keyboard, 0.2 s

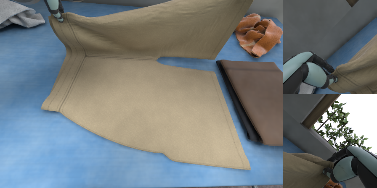R 234 90 335, 1 93 38, 15 -37 91, 0, tips 14 37 102, 18 50 105, 2 45 103. L -182 191 330, -7 97 25, 26 26 -93, 0, tips 14 -34 104, 18 -48 106, 1 -45 105. Base. Head -11 34. Camera 1122, 7 85 53, 100 -8 0

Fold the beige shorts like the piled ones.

R> s1 L> f1 x1
